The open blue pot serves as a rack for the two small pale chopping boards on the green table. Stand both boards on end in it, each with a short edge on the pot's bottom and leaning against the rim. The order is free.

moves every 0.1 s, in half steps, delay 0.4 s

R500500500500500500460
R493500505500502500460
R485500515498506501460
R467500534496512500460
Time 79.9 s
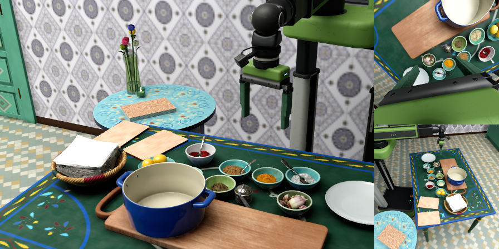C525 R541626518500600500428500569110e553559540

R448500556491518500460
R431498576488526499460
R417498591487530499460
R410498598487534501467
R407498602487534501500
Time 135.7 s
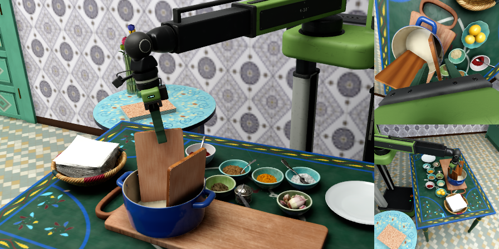C525 R472643535516598490489511599050e482577557

R500426500e495442502
R500428500e496442500
R500428500e497442499
R500430500e497442499
R500434500e499442498
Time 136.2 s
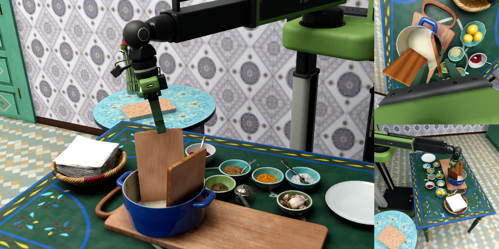C525 R472634535517598490489512599050e481568557

R500444500e505442496
R500460500e503460497
hold
hold
hold
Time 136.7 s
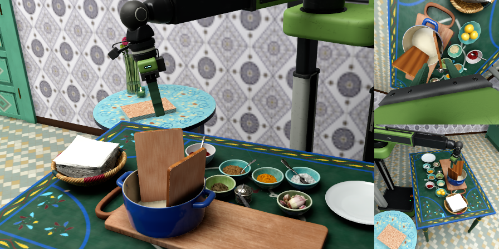C525 R472622535517598490489512599050e481556557

hold
hold
hold
hold
hold
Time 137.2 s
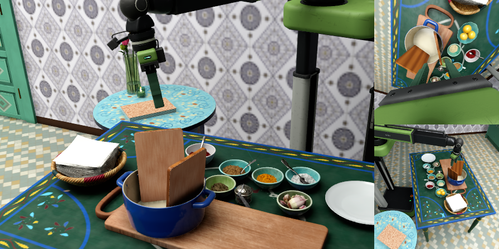C525 R472617535516598490489511599050e482551557

hold
hold
hold
hold
hold
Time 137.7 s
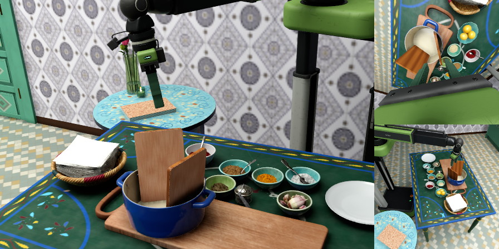C525 R472617535516598490489511599050e482551557

done
